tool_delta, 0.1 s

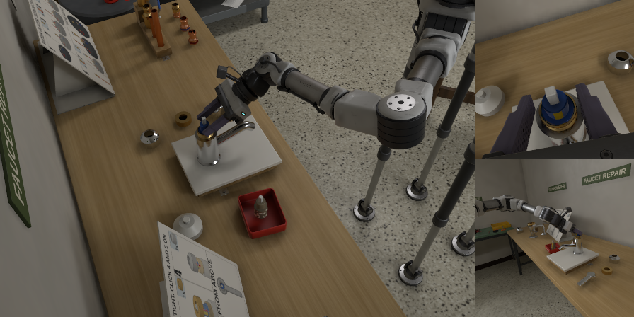R -122 892 839, -78 58 -25, -32 -1 95, 46. Base. Camera 1068, -3 78 63, 100 4 0

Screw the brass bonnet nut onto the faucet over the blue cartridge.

R501500500500500500501 B500500500
